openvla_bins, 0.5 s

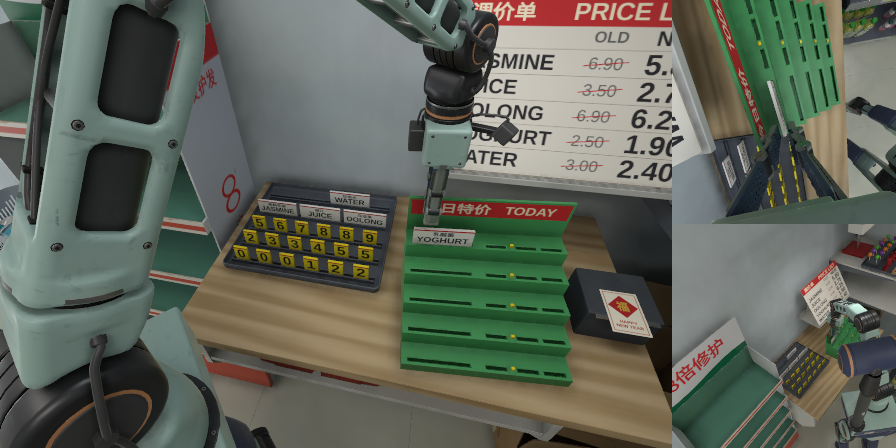R 168 -24 633, 6 72 69, -15 69 -71, 15. Base. Camera 658, -5 -73 -68

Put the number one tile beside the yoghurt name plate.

41 143 152 127 134 134 48 128 128 128
